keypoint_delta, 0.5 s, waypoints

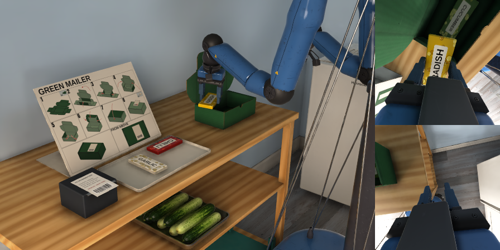R 440 594 1952, -31 91 29, 65 -2 76, 34. L 89 607 1691, -1 98 18, 94 7 -33, 58. Base. Camera 731, 0 39 92, 100 0 0

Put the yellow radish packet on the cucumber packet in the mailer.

R500500500 L564518612507496460542507504 B500500500
